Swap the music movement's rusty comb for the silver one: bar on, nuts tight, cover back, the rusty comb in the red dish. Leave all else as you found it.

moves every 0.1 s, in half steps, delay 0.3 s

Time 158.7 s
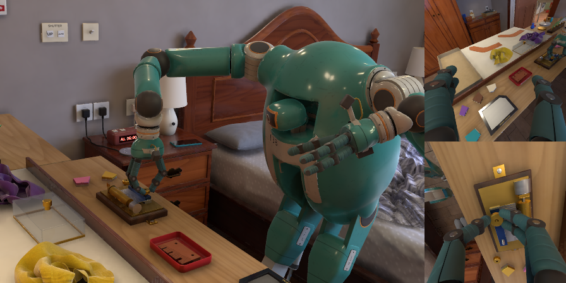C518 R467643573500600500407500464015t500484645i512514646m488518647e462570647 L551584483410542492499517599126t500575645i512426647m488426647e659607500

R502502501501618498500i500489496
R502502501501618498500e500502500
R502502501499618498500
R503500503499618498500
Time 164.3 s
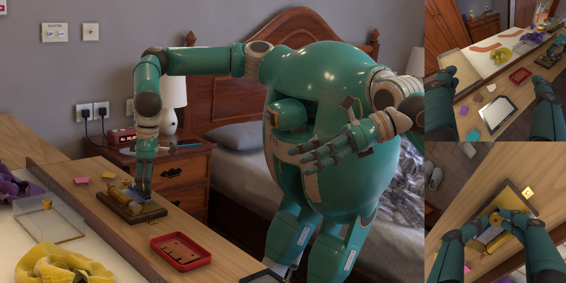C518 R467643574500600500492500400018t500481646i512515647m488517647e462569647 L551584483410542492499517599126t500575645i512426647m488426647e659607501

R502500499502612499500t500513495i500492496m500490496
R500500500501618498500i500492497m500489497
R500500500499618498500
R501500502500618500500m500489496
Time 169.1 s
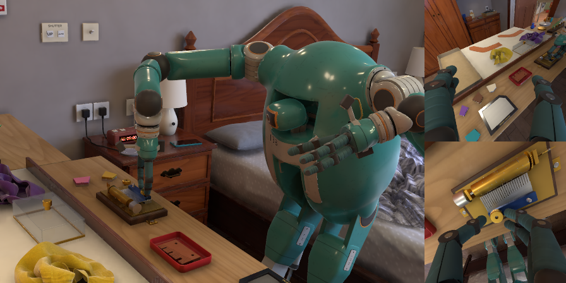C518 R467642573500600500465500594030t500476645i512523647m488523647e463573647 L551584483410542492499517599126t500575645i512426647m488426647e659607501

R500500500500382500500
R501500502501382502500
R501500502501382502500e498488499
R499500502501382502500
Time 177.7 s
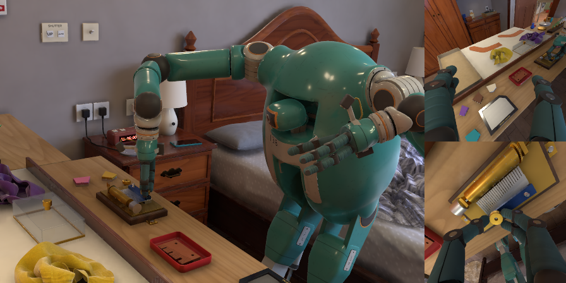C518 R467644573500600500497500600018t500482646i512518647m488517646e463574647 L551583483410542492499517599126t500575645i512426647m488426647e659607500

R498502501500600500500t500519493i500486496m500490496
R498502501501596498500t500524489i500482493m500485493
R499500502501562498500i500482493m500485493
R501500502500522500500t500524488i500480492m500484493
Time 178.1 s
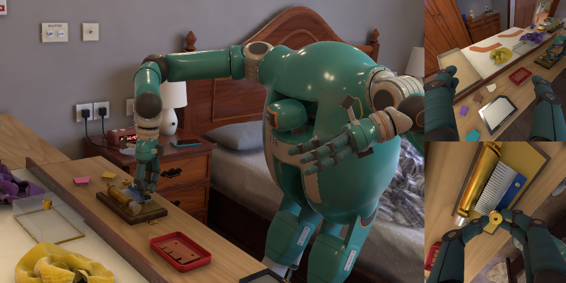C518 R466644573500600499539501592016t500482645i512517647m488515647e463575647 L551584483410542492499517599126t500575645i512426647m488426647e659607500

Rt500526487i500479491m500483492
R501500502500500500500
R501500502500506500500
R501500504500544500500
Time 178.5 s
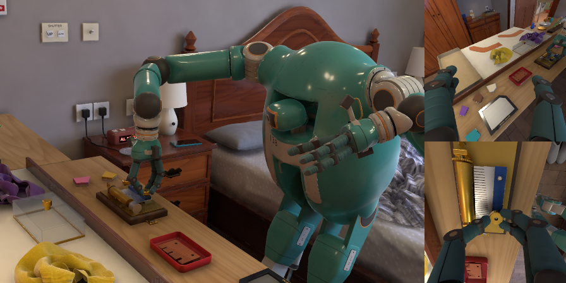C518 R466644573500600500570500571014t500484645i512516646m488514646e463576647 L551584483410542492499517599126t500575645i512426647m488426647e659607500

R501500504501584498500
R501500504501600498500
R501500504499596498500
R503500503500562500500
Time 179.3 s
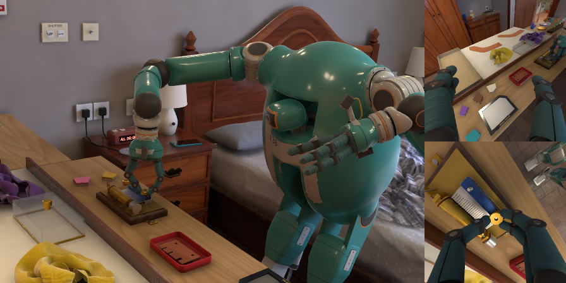C518 R466644573499600500600501500014t500484645i512516646m488514646e463578648 L551584483410542492499517599126t500575645i512426647m488426647e659607500

R503500503500506500500
R503500503502542499500e500496500
R503500503501582498500
R505500503499602498500
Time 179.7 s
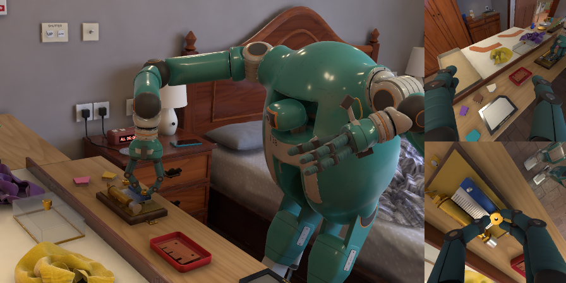C518 R466644573500600499600500498014t500484645i512516646m488514646e463578648 L551584483410542492499517599126t500575645i512426647m488426647e659607500

R505500505499598498500
R505500503499560498500
hold
R504500501500504500500
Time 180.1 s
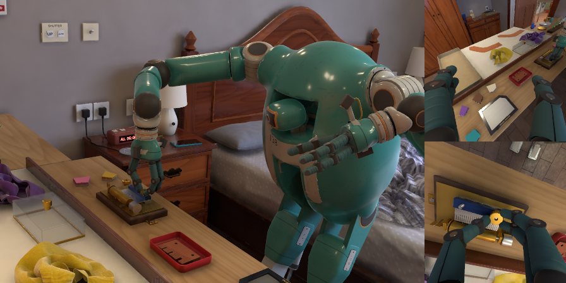C518 R466644573500600500586500449014t500484645i512516646m488514646e463579648 L551584483410542492499517599126t500575645i512426647m488426647e659607500

hold
hold
R507500502501548498500
R507500502501590498500
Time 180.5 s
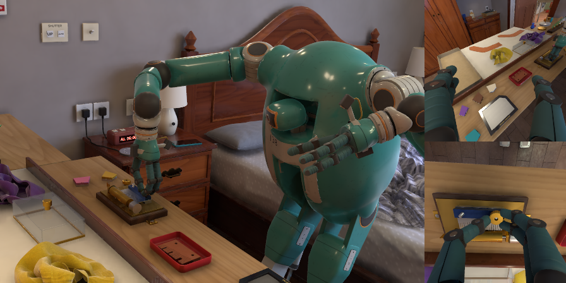C518 R466644573500600499569500428014t500484645i512516646m488514646e464580648 L551584483410542492499517599126t500575645i512426647m488426647e659607500

R506500500499566498500
Ri500482492m500480491
R502500499500504500500
hold
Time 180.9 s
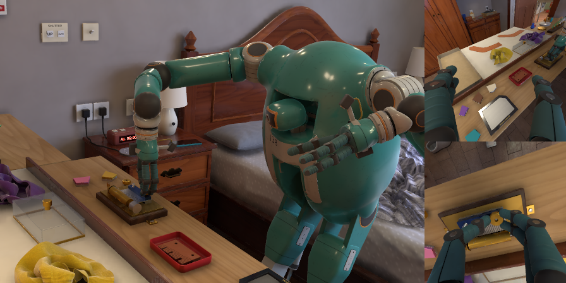C518 R466644574500600500537500407014t500484645i512514646m488516646e464581648 L551584483410542492499517599126t500575645i512426647m488426647e659607500

hold
Rt500520491i500487495m500484494
Rt500507497i500496498m500494498
Rt500499500i500501500m500501500
Rt500498500i500502500m500502500
Rt500497500i500503500m500503500
R500500500t500497500i500504500m500504500
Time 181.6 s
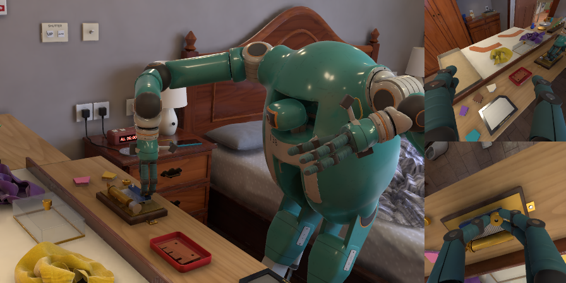C518 R466644574500600500533500405015t500483645i512514646m488516646e464581649 L551584483410542492499517599126t500575645i512426647m488426647e659607500

Rt500495500i500508500m500506500
Ri500506500m500504500
hold
hold
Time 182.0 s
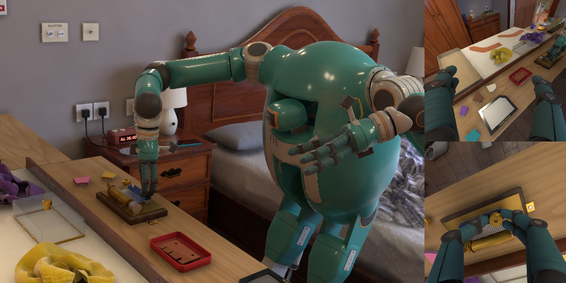C518 R467644574500600500532500405022t500479645i512518646m488520646e464581649 L551584483410542492499517599126t500575645i512426647m488426647e659607500

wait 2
R499496498500460500500
R498492499500420500500
R498494501501408502500
R500498500499406502500
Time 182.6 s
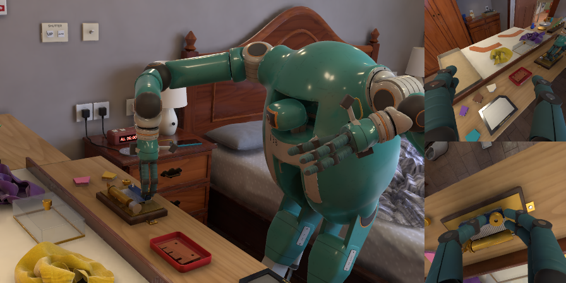C518 R467644574500600500532500405030t500476646i512523646m488523646e464581649 L551584483410542492499517599126t500575645i512426647m488426647e659607500

R499500498498406501500e498486499
R499500498500406500500
R499500498501404502500
R499500498501404502500t500504500i500497500m500496500
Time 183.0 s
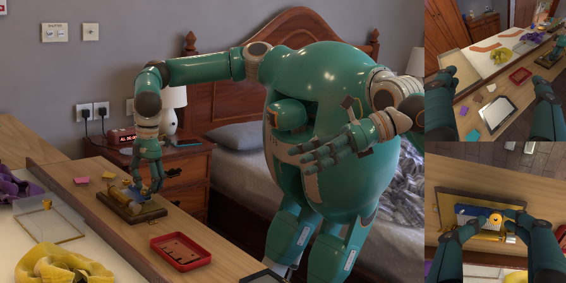C518 R466643574500600500583500445030t500476646i512523646m488523646e463579648 L551584483410542492499517599126t500575645i512426647m488426647e659607500

R500504500500406500500t500505500i500496500
R500508500500414500500t500505500m500495500
R500506500500446500500t500505500i500496500m500495500
R502500499500480500500t500505500i500496500m500495500
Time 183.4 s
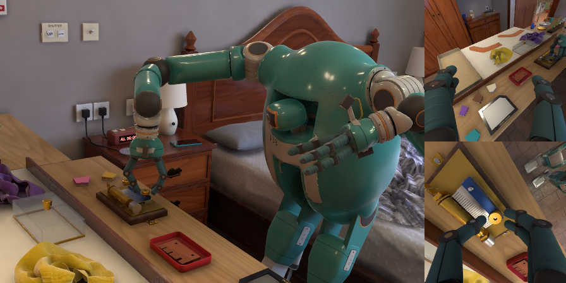C518 R466643573500600500599500514029t500476646i512522646m488523646e463577648 L551584483410542492499517599126t500575645i512426647m488426647e659607500

R502500499t500500499m500495500
Rt500499499i500496500m500495500
R502500499500508500500t500502499i500501500m500499500
R500500500500550500500t500513496i500494498m500494497
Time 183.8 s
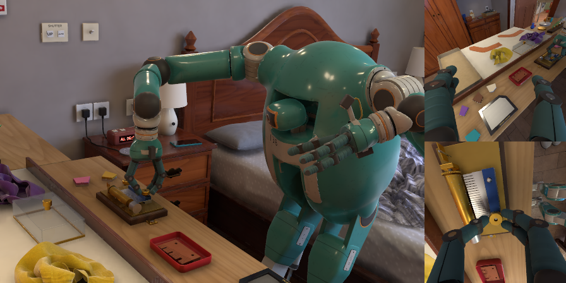C518 R466644573500600500585500553019t500481646i512518646m488517646e463577648 L551584483410542492499517599126t500575645i512426647m488426647e659607500

R498500501500586500500t500523491i500488495m500487494
R501500502500562500500t500528487i500481492m500482492
R501500504500522500500
Ri500481492
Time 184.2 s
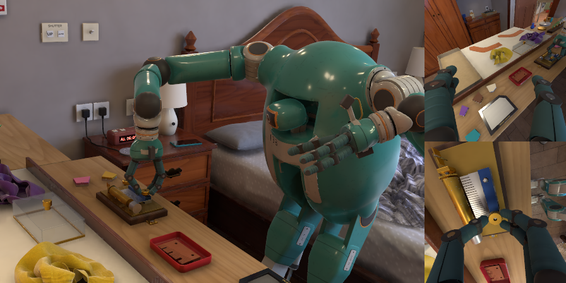C518 R466644573500600500592500539017t500481645i512517646m488515647e463577648 L551584483410542492499517599126t500575645i512426647m488426647e659607500

hold
R503500503502510499500
R503500503501550498500
R503500503499584498500e499500504
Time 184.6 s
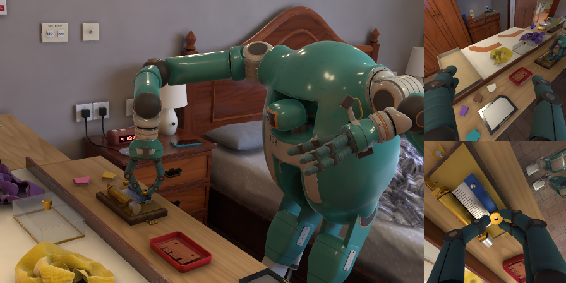C518 R466644573500600499599500512014t500483645i512516646m488513645e463578648 L551584483410542492499517599126t500575645i512426647m488426647e659607500

R503500503500564500500
R502500499500526500500i500484493m500481492
Ri500486494m500479491
hold
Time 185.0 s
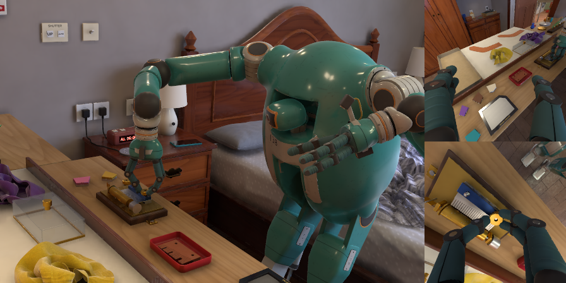C518 R466644574500600500598500479014t500483645i512514645m488515646e463578648 L551584483410542492499517599126t500575645i512426647m488426647e659607500

R501500498499508498500
R501500498499548498500
R501500498500584500500
R501500496500564500500
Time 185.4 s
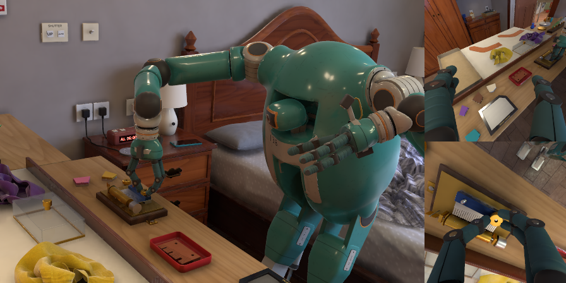C518 R466644574500600500595500468013t500484645i512512645m488516646e463578648 L551584483410542492499517599126t500575645i512426647m488426647e659607500

Ri500491496m500476490
hold
R496502493498502501500
hold
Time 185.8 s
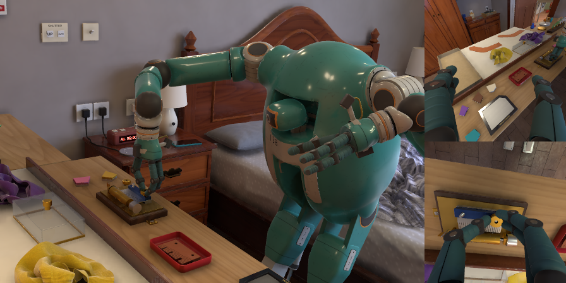C518 R467644574500600500574500433012t500484645i512509644m488518647e463579649 L551583483410542492499517599126t500575645i512426647m488426647e659607500

hold
Rt500519491i500495497m500481492
Rt500507498i500498499m500493498
Rt500499500i500501500m500501500
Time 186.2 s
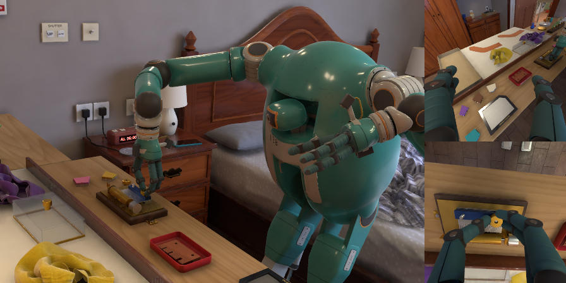C518 R467644574500600500572500431012t500484645i512509644m488518647e463579649 L551583483410542492499517599126t500575645i512426647m488426647e659607500

Rt500498500i500502500m500502500
Rt500497499i500504500m500503500
Rt500497500i500505501m500504500
Rt500493500i500513502m500505500
R498500499t500493500i500515503
Rt500495500i500514502
Rt500499500i500505501
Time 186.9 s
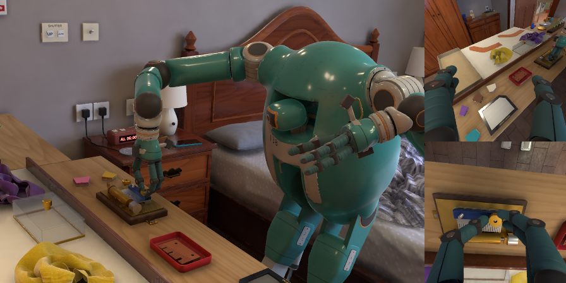C518 R467644574500600500572500431020t500479645i512512644m488521647e463579648 L551584483410542492499517599126t500575645i512426647m488426647e659607500

R500498500
R500488500i500498500
R499476502500494500500t500499500i500499500m500501500
R492464517500472500500t500499500
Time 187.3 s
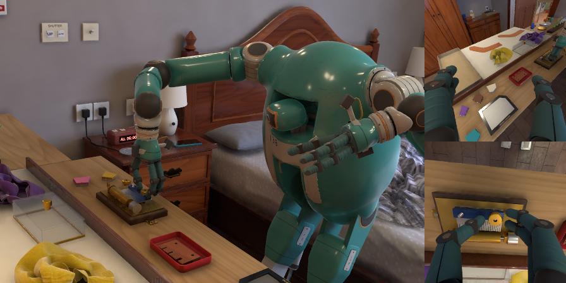C518 R466644574500600500572500431035t500473645i512527647m488524647e463579648 L551584483410542492499517599126t500575645i512426647m488426647e659607500

R484460533500446500500
R476470550500424500500
R472486564501410502500
R469496569501406502500
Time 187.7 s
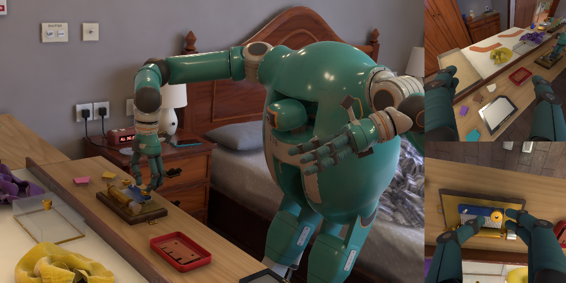C518 R466639575500600500578500438034t500473645i512525646m488525647e463577650 L551584483410542492499517599126t500575645i512426647m488426647e659607500

R469498569501404502500
R469500569500404500500
R469502569500404500500
R470506566501406502500
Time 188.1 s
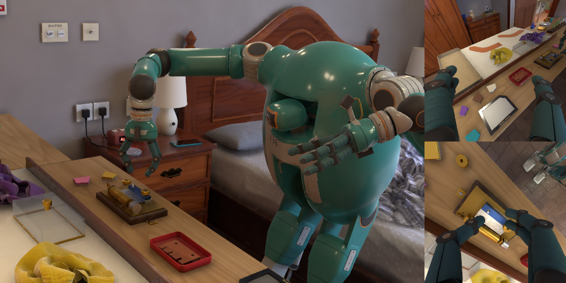C518 R460635588500600500600500497035t500473645i512525646m488525647e463571663 L551584483410542492499517599126t500575645i512426647m488426647e659607500

R472510564501406502500e515476548
R474518557501404502500
R477528546501406502500
R486540531501416502500
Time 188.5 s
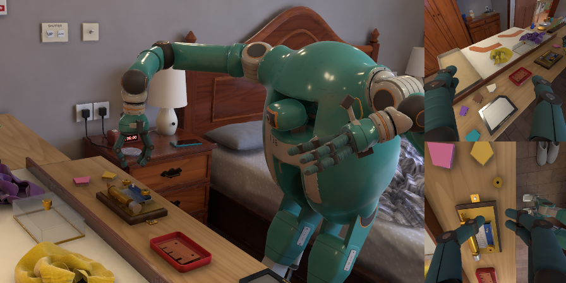C518 R453635603500600499577500564035t500473645i512525646m488525647e466567676 L551584483410542492499517599126t500575645i512426647m488426647e659607500

R492546517501428502500
R496538509500446500500
R499526504500466500500
R499514502501484502500
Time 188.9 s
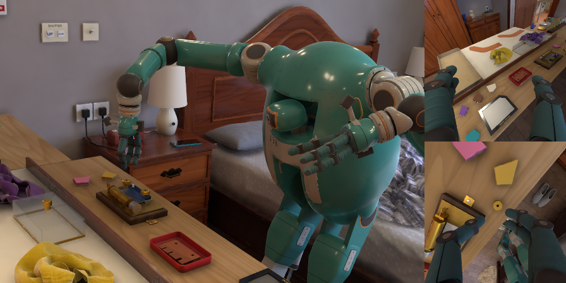C518 R448641613500600499519501598035t500473645i512525646m488525647e469565683 L551584483410542492499517599126t500575645i512426647m488426647e659608500

hold
hold
hold
hold
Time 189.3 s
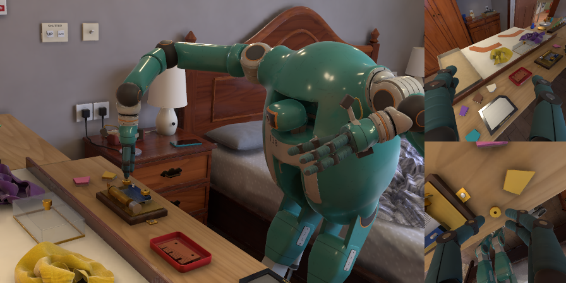C518 R447648615500600500491500600035t500473645i512525646m488525647e469568683 L551584483410542492499517599126t500575645i512426647m488426647e659608500

R499516498
R499530496
R499538498
R500534500
R502520499
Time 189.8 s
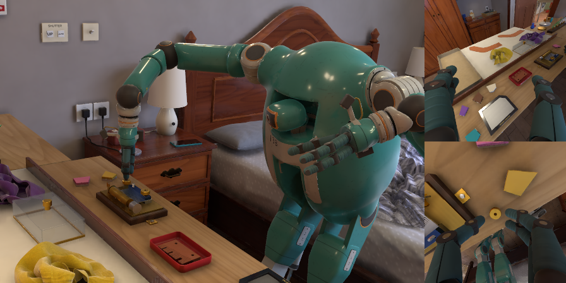C518 R447650614500600500491500600035t500473645i512525646m488525647e469569683 L551584483410542492499517599126t500575645i512426647m488426647e659607500

hold
hold
Rt500504500i500496500m500496500
Ri500495500m500495500
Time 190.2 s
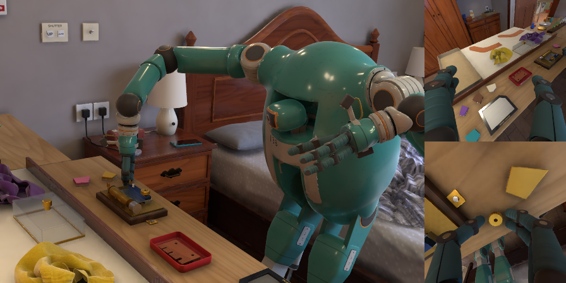C518 R447655614500600500491500600035t500473645i512525646m488525647e468572682 L551583483410542492499517599126t500575645i512426647m488426647e659607500

Rt500504500
Rt500504500i500495500m500495500
Rt500504500i500495500m500495500
Rt500504500i500495500m500495500
Rt500504500i500495500m500495500
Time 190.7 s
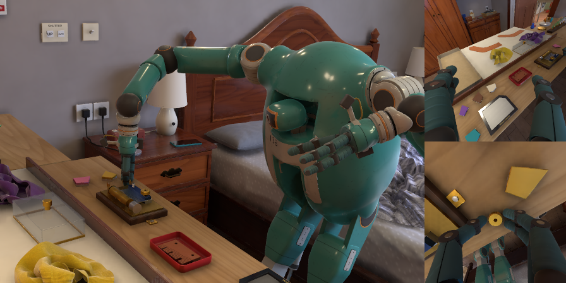C518 R448655614500600500491500600027t500477645i512521646m488523646e468572682 L551584483410542492499517599126t500575645i512426647m488426647e659608500

Rt500502500i500495500m500495500
Rt500499500i500500499m500495500
Ri500500499m500495500
R500504500499498498500m500495500
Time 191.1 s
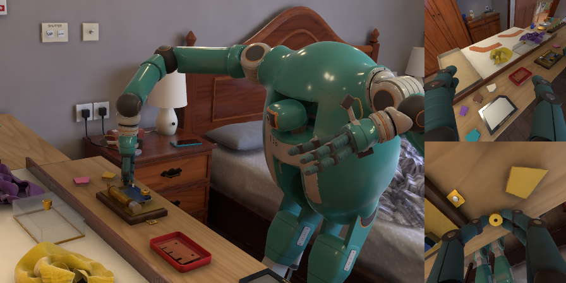C518 R448655614500600500491500600020t500481645i512517647m488518646e468572682 L551584483410542492499517599126t500575645i512426647m488426647e659608500

Rm500501500
Rt500509497i500495499m500495498
Rt500517494i500489497m500490496
Rt500522491i500484494m500485494
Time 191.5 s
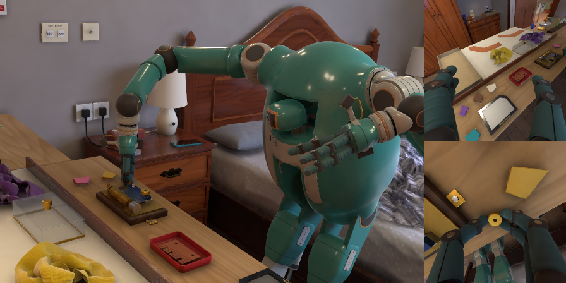C518 R447655614500600500490500599019t500479646i512517646m488515647e468572682 L551584483410542492499517599126t500575645i512426647m488426647e659608500

Rm500485494
Ri500483494m500484494
hold
Rm500485494
R499500498
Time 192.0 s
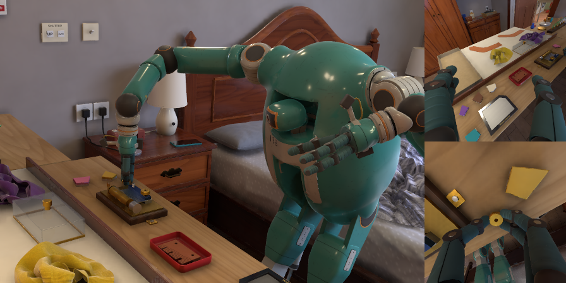C518 R447655614500600500490500599014t500483645i512516646m488514646e468572682 L551584483410542492499517599126t500575645i512426647m488426647e659608500

R499488498
R501472498500494500500
R501454498500468500500
R502444493500436500500
R503444489501414502500
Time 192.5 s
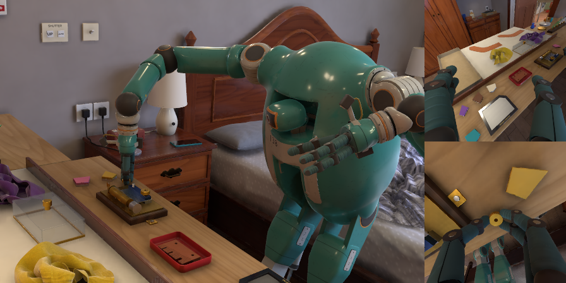C518 R447654614500600500489500599014t500483645i512516646m488514646e468572682 L551584483410542492499517599126t500575645i512426647m488426647e659608500

R504448484501402502500e498472494
R506456478500398500500
R511466470500398500500
R514482461502398499500
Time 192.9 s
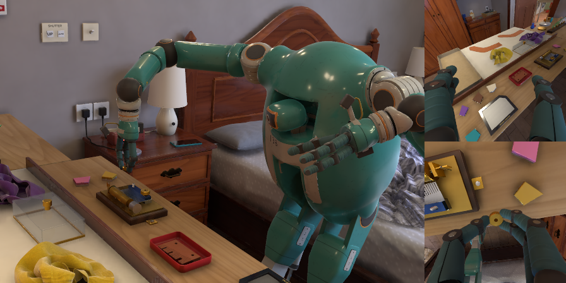C518 R448642612500600500442500581014t500483645i512516646m488514646e468567682 L551584483410542492499517599126t500575645i512426647m488426647e659607500

R514484453500398500500
R515492448500398500500
R516498446501398502500
R518504445501398502500
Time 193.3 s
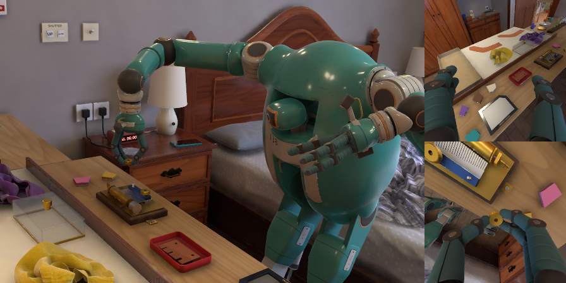C518 R450635605500600500401500517014t500483645i512516646m488514646e467565678 L551584483410542492499517599126t500575645i512426647m488426647e659607501

R517506448498398501500
R515516457500404500500e491508461
R511522466501414502500
R506522478498434501500t500518492i500483492
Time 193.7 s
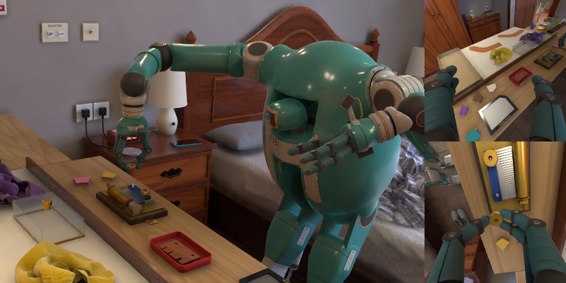C518 R454635593500600500418500443014t500483645i512516646m488514646e464568668 L551584483410542492499517599126t500575645i512426647m488426647e659607501

R503516487498458501500
R501512498500482500500
R500504500500496500500
hold
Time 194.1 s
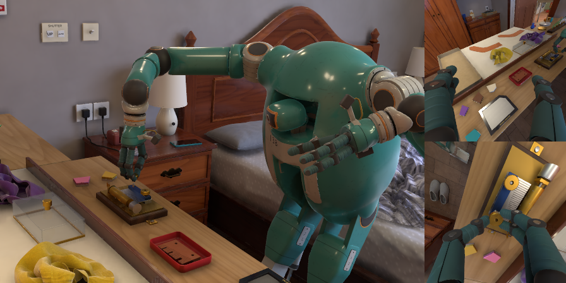C518 R456639586500600500462500407014t500483645i512516646m488514646e463570661 L551583483410542492499517599126t500575645i512426647m488426647e659607500

R500498500500500500500
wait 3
R500504500500492500500
R500506500500486500500
R502508499500486500500
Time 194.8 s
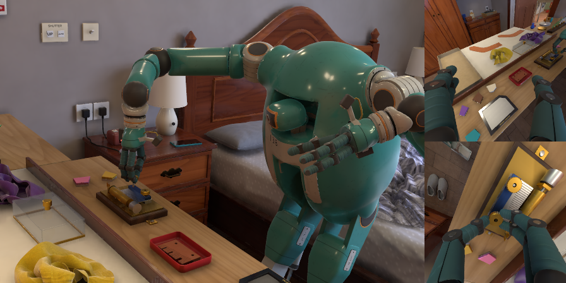C518 R456640586500600500467500406014t500483645i512515646m488514646e463571660 L551584483410542492499517599126t500575645i512426647m488426647e659607500

R502508499500488500500
R500510500
R500508500
R501506502
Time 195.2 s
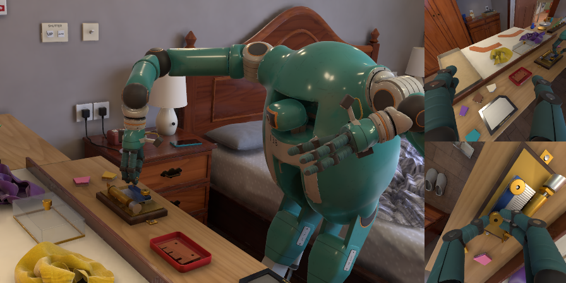C518 R457642586500600500476500403014t500483645i512515646m488514646e463571660 L551584483410542492499517599126t500575645i512426647m488426647e659607500

hold
hold
R498504501
R496504499
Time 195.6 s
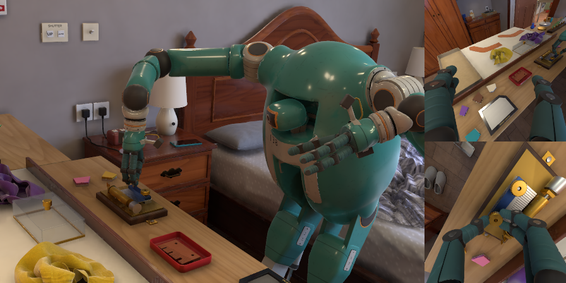C518 R457642586500600499477499403014t500483645i512515646m488513646e463572660 L551584483410542492499517599126t500575645i512426647m488426647e659607500

R498504499
R499504498
R501504498
R504504499
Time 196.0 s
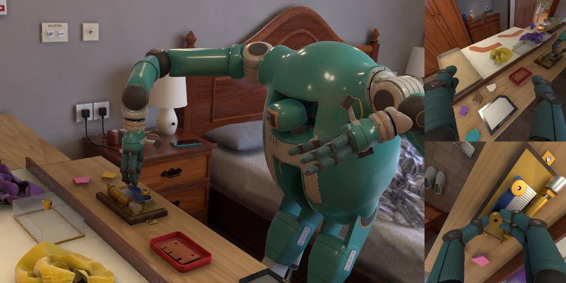C518 R456642586500600500477500403014t500483645i512515645m488513646e463572660 L551584483410542492499517599126t500575645i512426647m488426647e659608500

R504504501
R505504503
R503504503
R502504506
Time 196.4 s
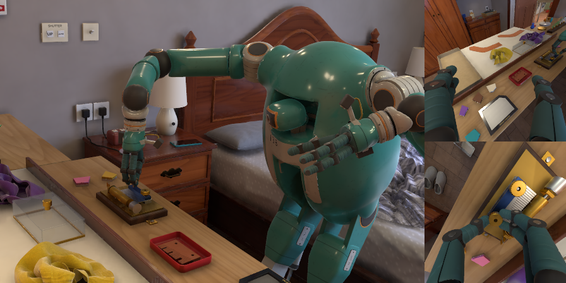C518 R457642586500600500477500403014t500483645i512515645m488513646e463572659 L551584483410542492499517599126t500575645i512426647m488426647e659607500

R500504506
R498504507
R497504505
R495504504
